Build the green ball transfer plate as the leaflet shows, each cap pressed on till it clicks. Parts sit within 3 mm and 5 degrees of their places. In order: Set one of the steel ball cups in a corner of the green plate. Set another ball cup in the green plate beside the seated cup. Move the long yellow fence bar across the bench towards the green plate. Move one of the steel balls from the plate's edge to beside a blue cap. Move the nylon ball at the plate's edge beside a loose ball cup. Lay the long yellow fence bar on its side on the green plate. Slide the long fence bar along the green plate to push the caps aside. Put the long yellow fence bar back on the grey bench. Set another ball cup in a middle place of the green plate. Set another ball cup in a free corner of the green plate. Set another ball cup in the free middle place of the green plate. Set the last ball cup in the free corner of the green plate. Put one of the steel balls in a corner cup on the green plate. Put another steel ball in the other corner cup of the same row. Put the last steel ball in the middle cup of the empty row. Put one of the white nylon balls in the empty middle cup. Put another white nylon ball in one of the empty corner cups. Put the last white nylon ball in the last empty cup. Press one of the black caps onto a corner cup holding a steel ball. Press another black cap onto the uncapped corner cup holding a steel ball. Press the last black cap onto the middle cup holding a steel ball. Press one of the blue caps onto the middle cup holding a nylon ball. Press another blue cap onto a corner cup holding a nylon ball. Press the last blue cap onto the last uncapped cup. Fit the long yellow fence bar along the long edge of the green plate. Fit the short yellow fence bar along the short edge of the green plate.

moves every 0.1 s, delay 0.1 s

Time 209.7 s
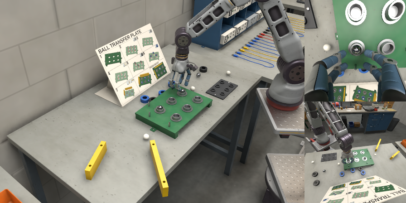C535 R537697574500600500436500423043t518471647i518530647m482528646r482472646e612578568

R524497546
R527500551
R527501552
R526501552
R526503552
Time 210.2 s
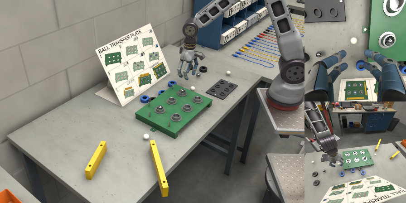C535 R550696599500600500436500423043t518471647i518530647m482529646r482472646e620575578

R526505552
R526509550
R525515548
R520520539
R513524526
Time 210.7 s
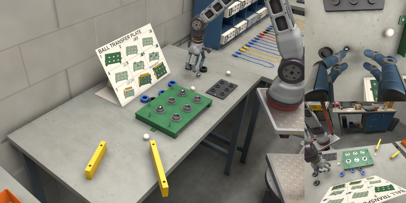C535 R562702624500600500436500423043t518471647i518530647m482529646r482472646e622576589

R507520512
hold
hold
hold
hold
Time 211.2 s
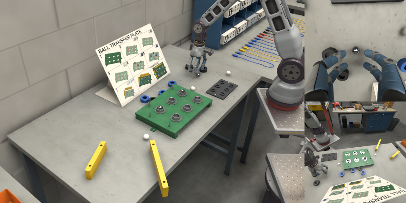C535 R564707627500600500436500423043t518471647i518530647m482529646r482472646e620578592

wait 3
R499506500t500504500i500497500m500497500r500502500
R498511499500499500500t500505500i500495500m500496500r500504500
R498516499t500505500
R499515499t500501500i500498500m500499500r500501500
R500511500t500505499i500493499m500493499r500507499
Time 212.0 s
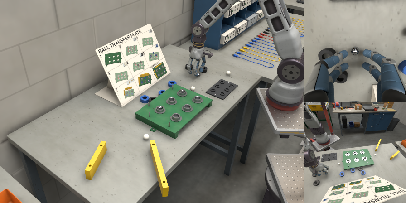C535 R563712626500600500437500422034t518476647i518525647m482525646r482475646e617580594

Rt500501500i500498500m500498500r500501500
Rt500504499i500494499m500495499r500505499
Rt500498501i500501501m500501501r500498501
Rt500501501i500499501m500500501r500500501
Rt500504501i500497501m500497501r500503501
Ri500495500
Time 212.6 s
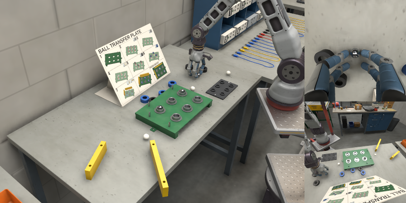C535 R563714626500600500437500422026t518479647i518521647m482522647r482478647e616580594

Rt500506500i500494500m500495500r500505500
Rt500502499i500497499m500499500r500501500
Rt500506498i500491497m500494498r500506498
Rt500510495i500485494m500488495r500512495
Rt500513495i500482493m500485494r500515494
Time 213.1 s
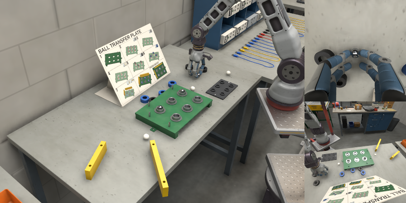C535 R563714626500600500437500422021t518482647i518519647m482514645r482486645e616580594

Ri500482493
Rt500513496i500481493
hold
hold
R500498500
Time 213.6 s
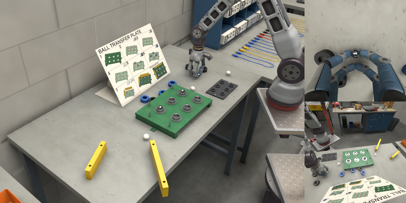C535 R563714626500600500437500422020t518483647i518519647m482506642r482494642e616580594

R499489499
R498478495
R495470483
R491468470t500512495i500482493m500497499r500503499
R488474459
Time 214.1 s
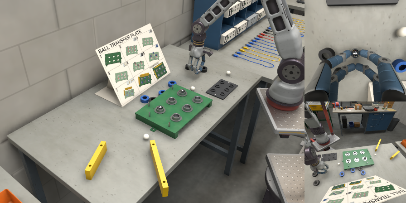C535 R561703620500600500437500422020t518483647i518519647m482506642r482493642e621576587

R487481453
R486488449
R486492447
R485496447
R485497447
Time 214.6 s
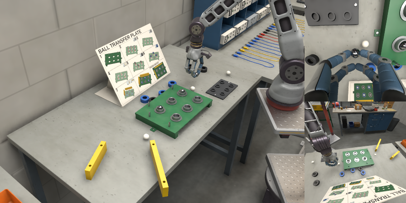C535 R554697594500600501437501422020t518483647i518519647m482507642r482493642e623573575

R485499448
R486500448
R485501448
R485501447
R485502447
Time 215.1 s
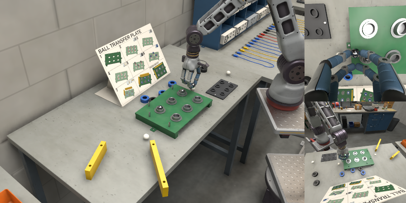C535 R546697567500600501437501422020t518483647i518519647m482507642r482493642e619574565

R485502447
R485504449
R487507452
R490510462
R493511473
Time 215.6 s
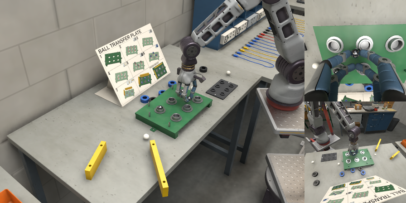C535 R540700542500600500437501422020t518483647i518519647m482507642r482493642e612578554

R496507487
hold
R500500500500501500500
R500500500
hold
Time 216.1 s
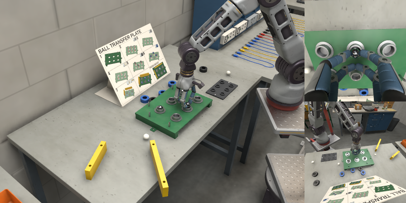C535 R538702539500600500436500423020t518483647i518519647m482507642r482493642e610580552

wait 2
Rt500506498i500490497m500498499r500502499
Rt500499500i500499500m500499500r500501500
Ri500501500m500501500r500499500
hold
Rt500500499i500501500m500502500r500498500
Rt500498500i500503500m500506502r500494502
Rt500494500i500506500m500512503r500488503
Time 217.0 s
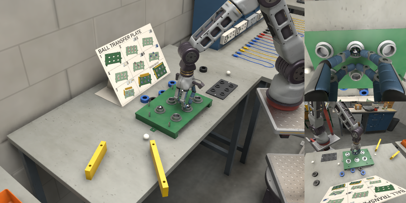C535 R538701539500600500437500423023t518481647i518520647m482508643r482492642e610580552

Rt500492500i500509499m500516503r500484503
Rt500492500i500508500m500516503r500484503
Ri500505500
Ri500502500
Rm500503500r500497500
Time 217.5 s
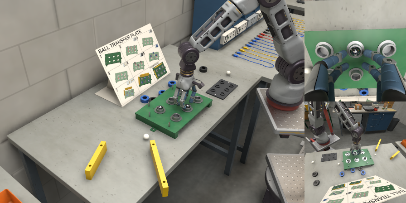C535 R538701539500600500437500423041t518472647i518529647m482527647r482473647e610580552

R501495502
R502486507
R504484519
R508490536
R512497549
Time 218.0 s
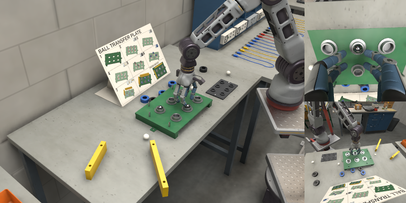C535 R540697544500600500437500423042t518471647i518529647m482529647r482471646e614577556

R514499555
R514500556
R514500556500500500500
R514500555
R514500555
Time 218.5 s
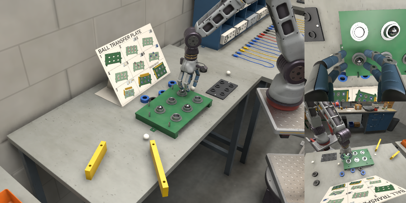C535 R547697572500600499437500423042t518471647i518529647m482529647r482471646e620574568

R513505551
R511514544
R507523530
R504527515
R502522505
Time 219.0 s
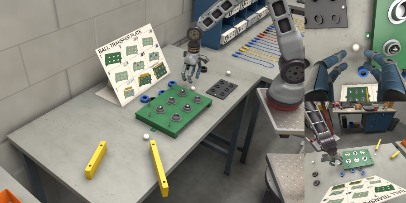C535 R552703593500600500437500423042t518471647i518529647m482529647r482471646e617576577

R501512501
hold
hold
hold
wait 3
R497500496t500504500i500496500m500496500r500503500
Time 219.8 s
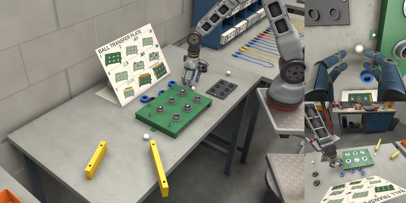C535 R553707594500600500437500423042t518471647i518529647m482529647r482471646e615577577

R495501492t500505500i500495500m500495500r500505500
R495503492i500495500
R497506495t500503499i500496499m500496499r500504499
R499509498t500507498i500491498m500491498r500509498
R500512499t500501500i500499500m500499500r500501500
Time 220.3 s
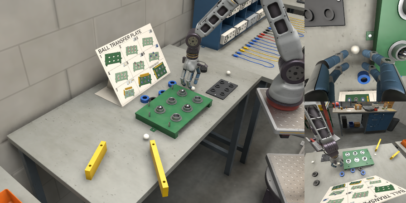C535 R551709591500600500437500423031t518477646i518524646m482523646r482476646e613578576

R500512500t500499501m500501501r500499501
R500510500
R500505500
Rt500499500
hold
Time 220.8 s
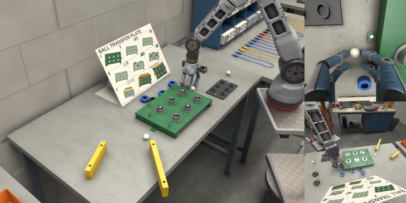C535 R551714591500600500437500423030t518477647i518523646m482523647r482477647e610580577

hold
Rt500505500i500497500m500496500r500503500
Ri500495500m500495500r500505500
Rt500506500m500495500
Rt500504500i500495500m500495500r500505500
Rt500503499i500497499m500497499r500503499
Rt500507497i500490497m500491497r500508497
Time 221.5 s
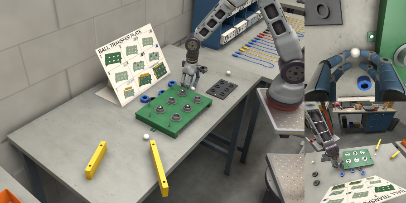C535 R551714591500600500437500423022t518482647i518520647m482517647r482482647e610580577

Rt500511495i500484494m500486494r500513494
Rt500512495i500483493m500487494r500513494
Rt500512496i500482493m500490496r500510496
Rr500505499
hold
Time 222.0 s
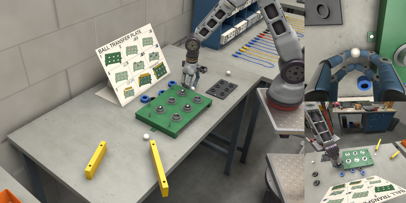C535 R551714591500600500437500423020t518483646i518519646m482506642r482493642e610580577

hold
R500494500
R499485499
R496473495
R491464489
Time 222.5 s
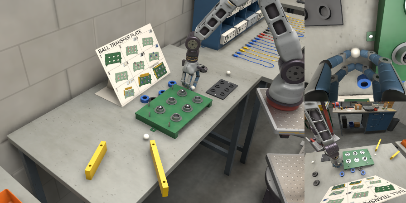C535 R551710591500600500437500423020t518483647i518519646m482506642r482493643e614577575

R485463480
R477470471
R472480464
R469489461
R468496459
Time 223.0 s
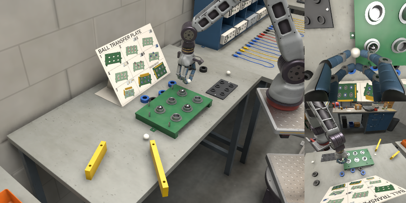C535 R540695578500600500437500423020t518483647i518519646m482506642r482493643e614576568

R467501459
R468505460
R470510461
R475514468
R484518479
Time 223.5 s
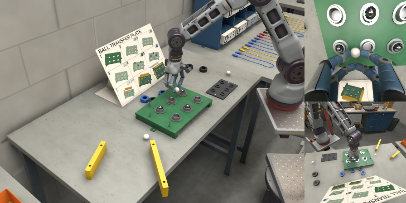C535 R524697557501600500437501423020t518483647i518519646m482506642r482493643e602584560

R492515489
R497508496
hold
R500500501
R500500500
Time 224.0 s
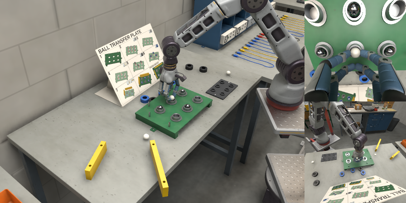C535 R521702553500600500437500423020t518483647i518519646m482506642r482493643e599587558

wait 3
Rt500506498i500491497m500498499r500502499
Rt500501500i500499500m500499500r500501500
Rt500499500i500501500m500501500r500499500
hold
Rt500499500i500501500m500501500r500499500
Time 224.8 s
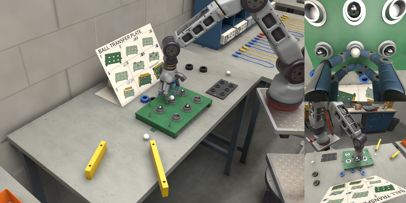C535 R521702553500600500437500423023t518482647i518521647m482507643r482492643e599587558

Rt500499500m500501500r500498500
Rt500495499i500505499m500505500r500494500
Rt500492499i500508499m500515502r500487502
Rt500491500i500510500m500518503r500483503
Ri500506500m500516503r500485503
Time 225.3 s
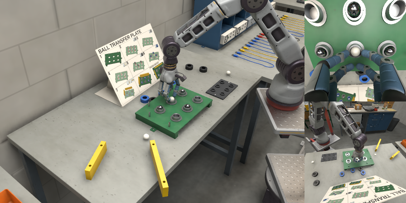C535 R521702553500600500437500423035t518475646i518526646m482515644r482484644e599587558

Rm500510502
Rt500499500i500499500r500495501
R499495498m500503501
R496486493
R490481481m500501500
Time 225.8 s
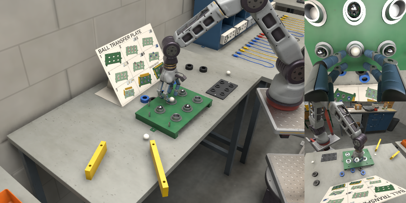C535 R521700553500600500437500423042t518471647i518529646m482528647r482472646e600586558

R481485465
R475491453
R472495448
R472498447
R472501447
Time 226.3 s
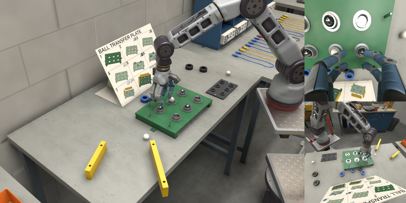C535 R510694533500600500437500423042t518471647i518529646m482529646r482472646e592594547

R472503447
R472506447
R473512449
R475519453
R481525463
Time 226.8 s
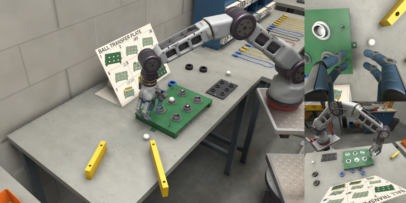C535 R496697506501600500436501423042t518471647i518529646m482529646r482472646e580614533

R488528477
R494522490
R498512497
hold
R500500500
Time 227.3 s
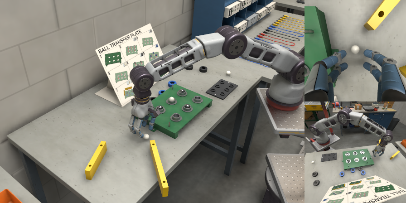C535 R491707497500600500436500423042t518471647i518529646m482529646r482472646e577623529

hold
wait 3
R499505500t500504500i500497500m500497500r500503500
R499511500500499500500t500505500i500496500m500495500r500505500
R499515500t500505500i500496500
R500514500t500502500i500498500r500502500
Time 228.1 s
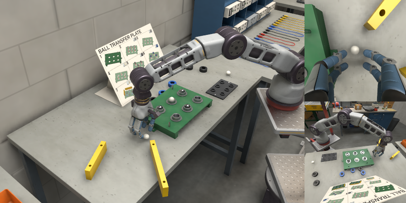C535 R491710497500600500437500422035t518475647i518526646m482526646r482475646e576625529

R500510500t500506498i500492498m500492498r500508498
Rt500501500i500499500m500499500r500501500
hold
Rt500497501m500503501r500497501
Rt500501501i500500501m500500501r500500501
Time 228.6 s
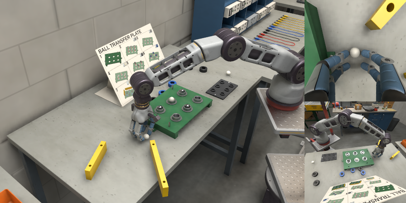C535 R491713497500600500437500422030t518477647i518523646m482523646r482477646e576625529

Rt500505500i500496500m500496500r500504500
Ri500496500
Rt500506500i500495500m500495500r500505500
Ri500496500m500495500r500504500
Rt500504499i500495499m500495499r500505499
Rt500508496i500488496m500490496r500510496
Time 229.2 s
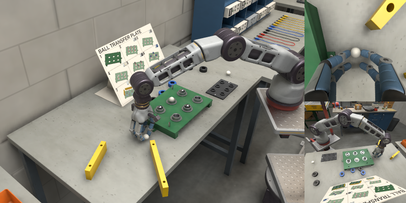C535 R491713497500600500437500422022t518482647i518521647m482517647r482483646e576625529

Rt500511495i500483493m500486494r500514494
Rm500489495
Rt500512496i500482494m500492497r500508497
hold
hold
R500498500
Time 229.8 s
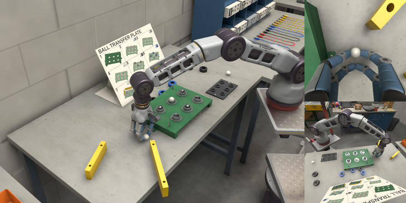C535 R491713497500600500437500422020t518484647i518519646m482506642r482494642e576625529

R500489500
R502478502
R508466506
R517461512t500511496i500484494m500497499r500503499
R528465520
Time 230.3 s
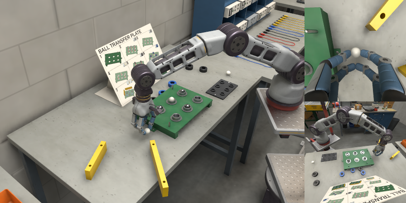C535 R494701500500600500437500422020t518484647i518519647m482506643r482494642e580616531

R536476527
R541487531t500510496i500485495m500497499r500503499
R544495532m500498499r500502499
R544501531
R541506530i500486495
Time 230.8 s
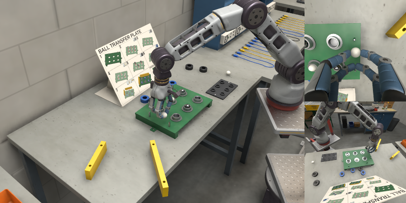C535 R515695514500600500437499422020t518483647i518519647m482507643r482493643e596593541

R531511523
R520513515i500485494
R510510507m500497499r500503499
hold
Rt500511496i500484495
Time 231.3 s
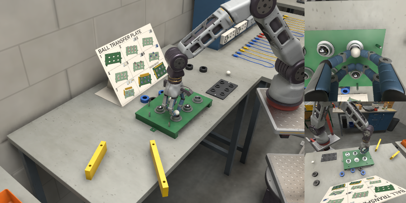C535 R524699522500600500437500422020t518483647i518519646m482507643r482493643e601587544

Ri500484494m500496498r500504498
R500500500500501500500
Rt500510496i500485495m500497499r500503499
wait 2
R500502500
R500504500
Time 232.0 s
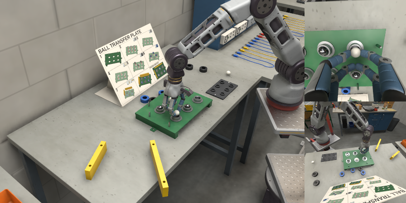C535 R524699522500600500437500423020t518483647i518519646m482507643r482493643e601587544

R500506500i500486495m500498499r500502499
R500505500t500509496r500501499
Rm500499499
R500501500
Rt500511496i500483494m500496498r500504498
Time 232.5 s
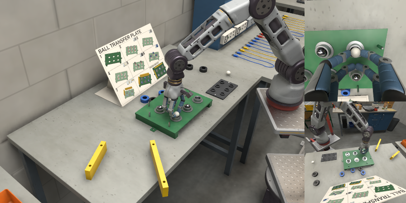C535 R524701522500600500437500423020t518483646i518519646m482507643r482493643e600588544

Rt500512496i500482493m500495498r500505498
Rt500509497i500486495m500496498r500504498
Rt500503499i500495499m500499500r500501500
Rt500499500i500501500m500501500r500499500
hold
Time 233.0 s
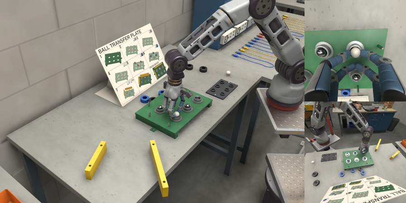C535 R524702522500600500437500423022t518482647i518520647m482507643r482493643e600588544

Rt500499500i500501500m500502500r500498500
Ri500501500m500502500
Rt500497499i500503499m500504500r500496500
Rt500493500i500506500m500511502r500489502
Rt500490500i500509500m500516503r500484503
